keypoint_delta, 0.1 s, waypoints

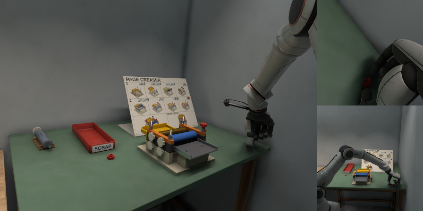R 445 326 835, 6 100 -5, 55 1 83, 21, tips 24 37 155, 24 96 156, 9 61 105, -14 57 94, -31 56 85. Base. Camera 335, 2 20 98, 100 -8 0

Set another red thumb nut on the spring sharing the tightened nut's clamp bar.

R522502485448496530453496537t500500500i501500500m500500500r500500500l501500499 B500500500
